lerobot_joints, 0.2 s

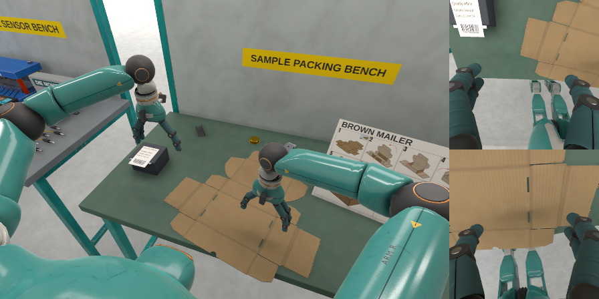R joints 96 53 -88 101 -87 75 -12, 460 -134 118, -1 0 -100, -19 -98 1, 122, tips 0 -70 146, 12 69 147, -12 69 147. L joints 91 62 -58 90 -85 103 -42, 507 233 270, 0 0 -100, -1 -100 0, 122, tips 0 70 146, 12 -69 147, -12 -69 147. Torso joints 473. Base. Camera 14 -173 752, 71 26 -65, 34 -94 -1
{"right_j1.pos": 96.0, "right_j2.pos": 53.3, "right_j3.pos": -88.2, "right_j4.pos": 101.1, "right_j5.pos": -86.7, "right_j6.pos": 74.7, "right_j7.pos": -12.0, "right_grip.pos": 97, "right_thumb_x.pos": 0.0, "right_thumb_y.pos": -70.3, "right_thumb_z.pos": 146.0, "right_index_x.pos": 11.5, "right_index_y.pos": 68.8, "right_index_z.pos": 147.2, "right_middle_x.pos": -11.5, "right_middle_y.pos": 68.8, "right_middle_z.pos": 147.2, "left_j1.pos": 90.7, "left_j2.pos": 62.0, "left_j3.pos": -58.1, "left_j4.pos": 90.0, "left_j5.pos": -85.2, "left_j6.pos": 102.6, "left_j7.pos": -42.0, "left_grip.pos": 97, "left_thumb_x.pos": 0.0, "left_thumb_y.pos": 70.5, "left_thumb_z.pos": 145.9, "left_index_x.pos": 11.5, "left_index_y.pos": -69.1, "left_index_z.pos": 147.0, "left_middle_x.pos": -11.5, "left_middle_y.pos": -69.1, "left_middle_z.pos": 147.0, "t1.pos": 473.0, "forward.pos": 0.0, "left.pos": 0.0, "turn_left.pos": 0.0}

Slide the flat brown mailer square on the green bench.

{"right_j1.pos": 95.3, "right_j2.pos": 53.0, "right_j3.pos": -88.6, "right_j4.pos": 100.9, "right_j5.pos": -87.5, "right_j6.pos": 74.0, "right_j7.pos": -11.9, "right_grip.pos": 82, "right_thumb_x.pos": 0.0, "right_thumb_y.pos": -60.3, "right_thumb_z.pos": 145.0, "right_index_x.pos": 11.5, "right_index_y.pos": 57.8, "right_index_z.pos": 146.2, "right_middle_x.pos": -11.5, "right_middle_y.pos": 57.8, "right_middle_z.pos": 146.2, "left_j1.pos": 89.0, "left_j2.pos": 59.5, "left_j3.pos": -59.1, "left_j4.pos": 91.7, "left_j5.pos": -87.0, "left_j6.pos": 100.1, "left_j7.pos": -40.6, "left_grip.pos": 82, "left_thumb_x.pos": 0.0, "left_thumb_y.pos": 60.5, "left_thumb_z.pos": 145.9, "left_index_x.pos": 11.5, "left_index_y.pos": -58.1, "left_index_z.pos": 147.0, "left_middle_x.pos": -11.5, "left_middle_y.pos": -58.1, "left_middle_z.pos": 147.0, "t1.pos": 472.9, "forward.pos": 0.0, "left.pos": 0.0, "turn_left.pos": 0.0}
